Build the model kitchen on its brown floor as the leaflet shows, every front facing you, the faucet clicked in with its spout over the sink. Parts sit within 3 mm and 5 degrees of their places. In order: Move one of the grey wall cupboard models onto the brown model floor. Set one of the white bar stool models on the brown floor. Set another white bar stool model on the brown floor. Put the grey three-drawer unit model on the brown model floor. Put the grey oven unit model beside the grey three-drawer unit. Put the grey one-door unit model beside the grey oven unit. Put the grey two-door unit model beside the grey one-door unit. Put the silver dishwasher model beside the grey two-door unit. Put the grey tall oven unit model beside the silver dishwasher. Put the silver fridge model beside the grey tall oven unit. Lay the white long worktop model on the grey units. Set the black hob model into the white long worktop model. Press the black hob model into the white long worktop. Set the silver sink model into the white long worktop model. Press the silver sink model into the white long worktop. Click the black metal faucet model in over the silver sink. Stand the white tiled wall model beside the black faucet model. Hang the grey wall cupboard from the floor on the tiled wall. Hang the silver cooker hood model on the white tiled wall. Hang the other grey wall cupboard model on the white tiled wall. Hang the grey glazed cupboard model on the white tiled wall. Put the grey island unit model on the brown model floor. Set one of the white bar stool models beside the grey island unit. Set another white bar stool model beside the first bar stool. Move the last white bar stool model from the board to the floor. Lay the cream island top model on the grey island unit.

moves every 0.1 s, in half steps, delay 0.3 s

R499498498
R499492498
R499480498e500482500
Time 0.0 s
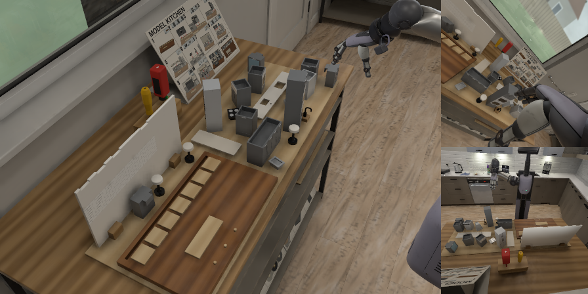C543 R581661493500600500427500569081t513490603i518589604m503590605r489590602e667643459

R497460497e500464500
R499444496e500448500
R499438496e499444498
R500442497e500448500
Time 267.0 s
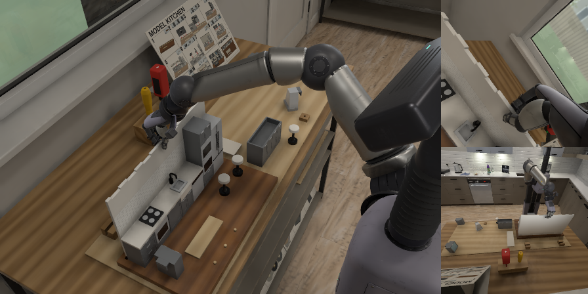C543 R455684448506600499408506540002t512530604i515545605m502544605r489543603e546618430

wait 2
R502500496503500497500
R502504493506500498500
R501504492507502496500
R499500493507504496500
R500498494506508498500
R502498496504510499500
R502496496504510502500
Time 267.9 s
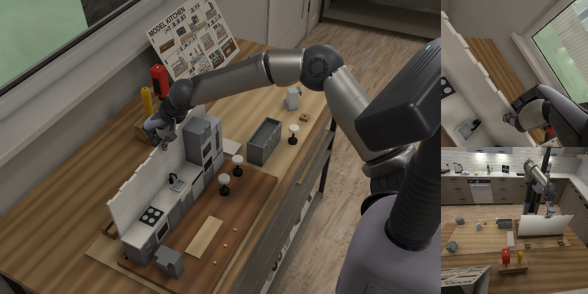C543 R455685447507600502409506540002t512530604i515545605m502544605r489543603e545618428

R502496496506510500500
R502496496506510500500
R502496496506508500500
R500496497506508500500
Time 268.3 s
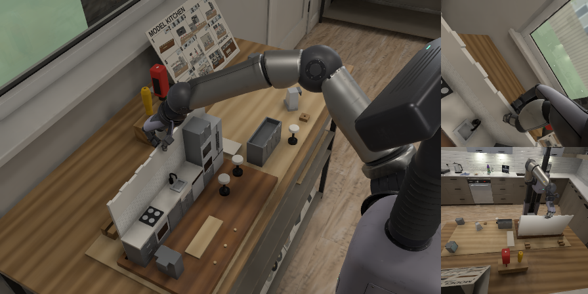C543 R455686447508600504411505545002t511529604i515544605m502544605r489544603e543617426

R500496497506510500500i502489495r501494497
R500494497506510500500
R502496496504510502500
R502496496504510502500i499491496m502491495
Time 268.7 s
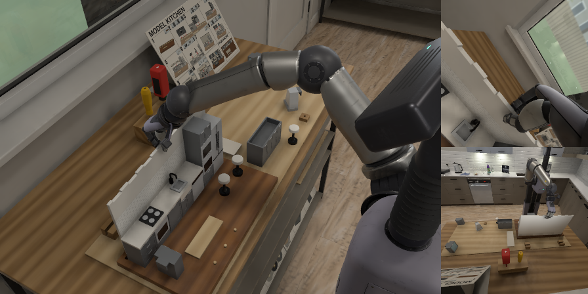C543 R455686448508599507413503549002t511529604i515544605m502544605r489544603e542615423

R502496496503510500500
R500498497503504500500
R500500497498498501500
R502502499493492504500
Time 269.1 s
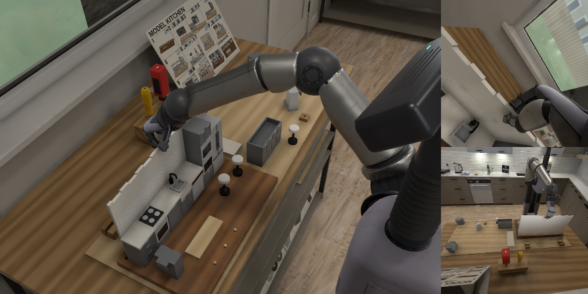C543 R455686448507599509416501554002t511529604i517543605m502544605r489545603e541614420

R503502497490488506500
R502498499491490505500
R502496496
Rt503528487
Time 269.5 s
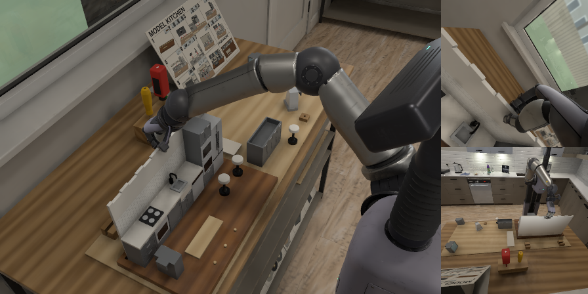C543 R454687448506600507415501553002t510529604i516544605m502544605r489545603e541614420

hold
hold
R500494494495498504500
R498494491491496508500
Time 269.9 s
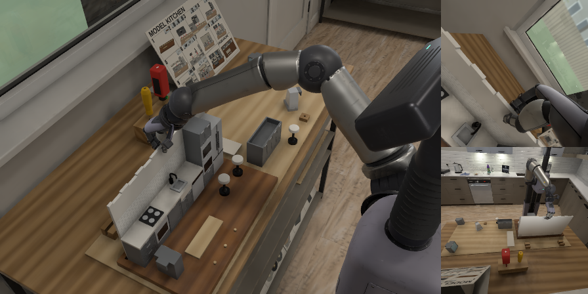C543 R454687448504600504413502549003t511529604i516544605m502544605r489544603e543615424

R498496488
R497496487
R497498487
R495498488
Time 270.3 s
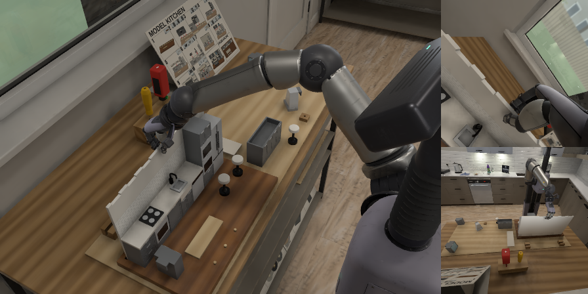C543 R454687447501600501412501548002t511529604i516544605m502544605r489544603e543616425

R500502494t504528487
R504504499
R507506502
R505506503
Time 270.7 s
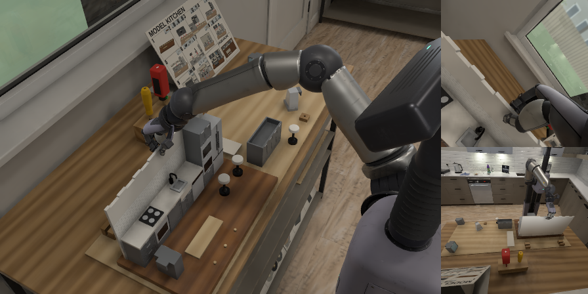C543 R453688445501600500412501548002t511529604i516544605m502544605r489544603e543616425

R505506503
R505504503
R504502502
hold
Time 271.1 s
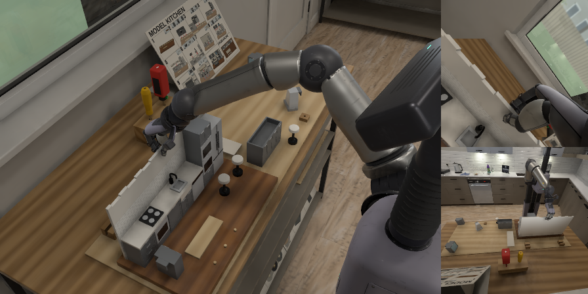C543 R454689447501600500412500547002t511529604i516544605m502544605r489544603e543616425

hold
hold
hold
hold
R502500496t502515495i500495498m501496498r501497499
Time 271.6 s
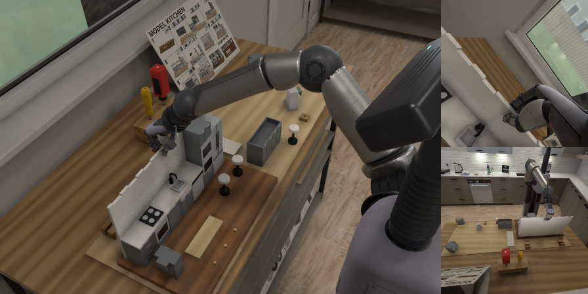C543 R454690447501600500412500547003t512529604i516544605m502544605r489544603e543617426

Rt499500500i500499500m500499500r500499500
Rt500499500i500502500m500501500r500502500
R500500497t500498500i500503500m500503500r500503500
Rt500497500i500504500m500504500r500504500
Rt501494499i500508500m500508500r500509500
Rt501496500m500508500r500509499
Rt501499500i501505500m501506500
